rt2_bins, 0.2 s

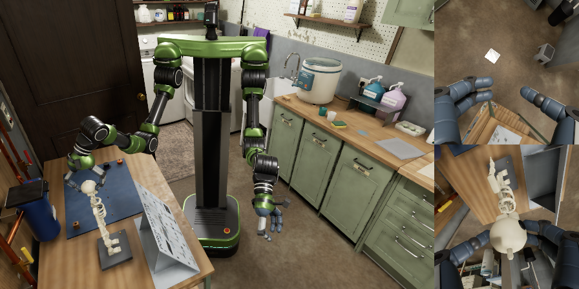R 697 -421 400, 29 13 -95, -29 96 4, 44, tips 0 -30 132, 12 32 135, -12 32 135. L 843 251 367, 44 29 -85, 82 -52 24, 40, tips 0 29 129, 12 -28 131, -12 -28 130. Base. Camera 1363 72 1069, -83 -2 -55, -4 100 2

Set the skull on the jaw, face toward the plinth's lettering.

0 128 128 124 128 128 128 196 128 128 128 128 128 128 128 128 128 128 128 128 128 128 128 174 128 128 128 128 128 128 128 128 128 128 128 128
